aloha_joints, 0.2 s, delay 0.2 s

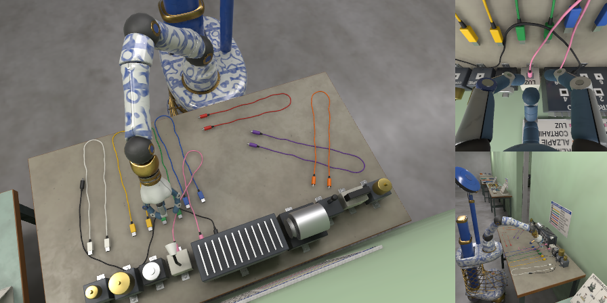R joints 65 34 45 88 -11 37 -85, 608 -273 108, 55 1 -84, 41 87 28, 34, tips 0 -20 142, 29 17 146, 18 -10 95. Torso joints 403. Base. Camera 858 -187 1086, -37 15 -92, 33 94 2
[1.127, 0.596, 0.785, 1.537, -0.186, 0.650, -1.479, 0.24, 0.000, -0.020, 0.142, 0.029, 0.017, 0.146, 0.018, -0.010, 0.095, 0.403, 0.000, 0.000, 0.000]

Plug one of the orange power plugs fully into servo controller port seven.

[1.051, 0.454, 0.745, 1.710, -0.175, 0.544, -1.305, 0.20, 0.000, -0.023, 0.133, 0.020, 0.012, 0.132, -0.018, 0.010, 0.132, 0.403, 0.000, 0.000, 0.000]
